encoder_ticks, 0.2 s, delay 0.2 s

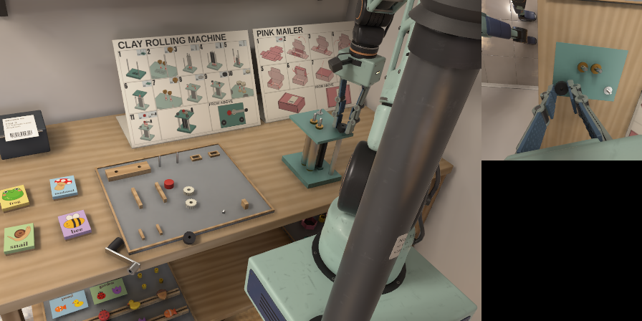R joints 52 27 19 103 -10 52 -138, 412 -289 179, 0 1 -100, 95 32 0, 25. Torso joints 417. Base. Camera -280 430 698, 70 -43 -57, -47 -88 9
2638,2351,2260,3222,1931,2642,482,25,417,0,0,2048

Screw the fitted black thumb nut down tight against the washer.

2535,2339,2127,3225,2011,2632,1033,0,417,0,0,2048
